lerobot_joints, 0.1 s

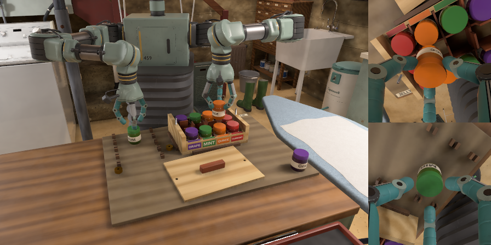R joints 95 23 -94 109 -119 104 33, 443 -53 100, 0 0 -100, -94 -35 0, 50, tips 0 -33 146, 29 16 146, -28 16 146. L joints 107 55 -98 124 -114 109 -32, 400 254 152, 0 1 -100, 41 -91 -1, 39, tips 0 28 146, 23 -13 146, -24 -14 146. Torso joints 381. Base. Camera 1283 168 549, -88 -4 -47, -4 100 -1
{"right_j1.pos": 95.0, "right_j2.pos": 22.5, "right_j3.pos": -94.1, "right_j4.pos": 108.6, "right_j5.pos": -119.3, "right_j6.pos": 104.4, "right_j7.pos": 32.6, "right_grip.pos": 35, "right_thumb_x.pos": 0.0, "right_thumb_y.pos": -33.1, "right_thumb_z.pos": 146.2, "right_index_x.pos": 28.6, "right_index_y.pos": 16.2, "right_index_z.pos": 146.3, "right_middle_x.pos": -28.0, "right_middle_y.pos": 16.3, "right_middle_z.pos": 146.1, "left_j1.pos": 107.0, "left_j2.pos": 55.0, "left_j3.pos": -98.4, "left_j4.pos": 124.4, "left_j5.pos": -114.4, "left_j6.pos": 108.7, "left_j7.pos": -32.3, "left_grip.pos": 27, "left_thumb_x.pos": 0.0, "left_thumb_y.pos": 28.2, "left_thumb_z.pos": 146.2, "left_index_x.pos": 23.1, "left_index_y.pos": -13.3, "left_index_z.pos": 145.9, "left_middle_x.pos": -23.6, "left_middle_y.pos": -13.7, "left_middle_z.pos": 145.9, "t1.pos": 380.9, "forward.pos": 0.0, "left.pos": 0.0, "turn_left.pos": 0.0}

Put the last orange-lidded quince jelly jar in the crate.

{"right_j1.pos": 95.0, "right_j2.pos": 22.4, "right_j3.pos": -94.1, "right_j4.pos": 108.6, "right_j5.pos": -119.4, "right_j6.pos": 104.4, "right_j7.pos": 32.7, "right_grip.pos": 35, "right_thumb_x.pos": 0.0, "right_thumb_y.pos": -33.2, "right_thumb_z.pos": 146.1, "right_index_x.pos": 27.9, "right_index_y.pos": 16.4, "right_index_z.pos": 146.2, "right_middle_x.pos": -28.1, "right_middle_y.pos": 16.5, "right_middle_z.pos": 146.1, "left_j1.pos": 106.4, "left_j2.pos": 54.3, "left_j3.pos": -97.2, "left_j4.pos": 127.6, "left_j5.pos": -113.3, "left_j6.pos": 107.9, "left_j7.pos": -31.4, "left_grip.pos": 17, "left_thumb_x.pos": 0.0, "left_thumb_y.pos": 19.5, "left_thumb_z.pos": 142.5, "left_index_x.pos": 11.4, "left_index_y.pos": -6.6, "left_index_z.pos": 141.1, "left_middle_x.pos": -11.5, "left_middle_y.pos": -6.7, "left_middle_z.pos": 141.1, "t1.pos": 380.9, "forward.pos": 0.0, "left.pos": 0.0, "turn_left.pos": 0.0}
